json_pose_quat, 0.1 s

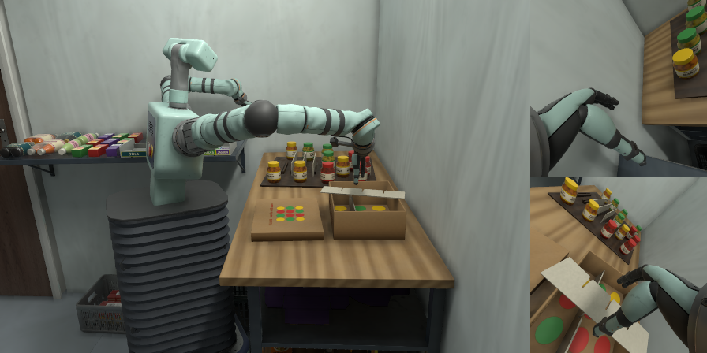R 509 -448 137, -6 -2 -100, 63 77 -5, 78, tips 13 -6 104, 18 84 106, 4 85 106. L 475 433 172, 0 0 -100, -97 -25 0, 81, tips 13 10 103, 18 -89 104, 3 -90 105. Base. Camera -169 -1490 546, 32 89 -31, 93 -35 -4
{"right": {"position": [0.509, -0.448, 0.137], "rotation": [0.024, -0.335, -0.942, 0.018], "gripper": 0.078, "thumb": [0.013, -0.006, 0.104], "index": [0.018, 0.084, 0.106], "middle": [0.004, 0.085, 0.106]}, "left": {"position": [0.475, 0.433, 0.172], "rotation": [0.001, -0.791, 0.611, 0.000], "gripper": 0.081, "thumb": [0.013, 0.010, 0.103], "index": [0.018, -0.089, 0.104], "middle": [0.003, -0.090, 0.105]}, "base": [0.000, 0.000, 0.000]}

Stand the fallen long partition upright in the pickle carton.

{"right": {"position": [0.514, -0.445, 0.136], "rotation": [0.038, -0.335, -0.939, 0.062], "gripper": 0.056, "thumb": [0.013, 0.007, 0.105], "index": [0.018, 0.075, 0.105], "middle": [0.004, 0.074, 0.105]}, "left": {"rotation": [0.000, -0.791, 0.611, 0.000]}}
